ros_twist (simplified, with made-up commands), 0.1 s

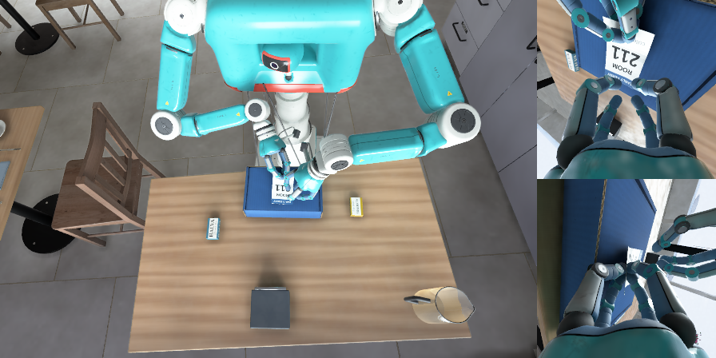R 370 -5 80, 76 38 -53, 65 -47 59, 0, tips 0 -7 122, 8 0 123, 0 6 122, -7 0 123. L 433 35 110, 13 -46 -88, -86 38 -33, 24, tips 0 19 123, 18 0 123, 0 -19 123, -19 0 123. Base. Camera 763 61 918, -41 -12 -90, -9 99 -9

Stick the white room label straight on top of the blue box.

right_twist: {linear: {x: 0.000, y: 0.000, z: 0.000}, angular: {x: 0.00, y: 0.00, z: 0.00}}
right_gripper: {position: 0.000}
right_thumb: {thumb_x: 0.000, thumb_y: 0.000, thumb_z: 0.000}
right_index: {index_x: 0.000, index_y: 0.000, index_z: 0.000}
right_middle: {middle_x: 0.000, middle_y: 0.000, middle_z: 0.000}
right_ring: {ring_x: 0.000, ring_y: 0.000, ring_z: 0.000}
left_twist: {linear: {x: 0.017, y: -0.120, z: -0.031}, angular: {x: 0.00, y: 0.00, z: 0.00}}
left_gripper: {position: 0.024}
left_thumb: {thumb_x: 0.000, thumb_y: 0.000, thumb_z: 0.000}
left_index: {index_x: 0.000, index_y: 0.000, index_z: 0.000}
left_middle: {middle_x: 0.000, middle_y: 0.000, middle_z: 0.000}
left_ring: {ring_x: 0.000, ring_y: 0.000, ring_z: 0.000}
cmd_vel: {linear: {x: 0.000, y: 0.000}, angular: {z: 0.00}}
